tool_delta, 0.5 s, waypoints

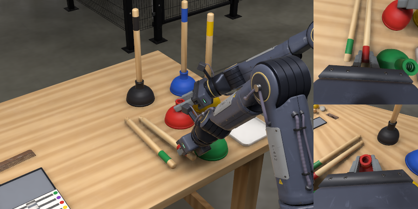R 54 802 1191, -83 54 12, 14 0 99, 33. L 65 837 991, -34 81 48, 82 0 58, 22. Camera 869, -2 56 83, 100 3 0

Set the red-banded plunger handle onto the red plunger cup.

R499499501500500500499 L636498415500509500499
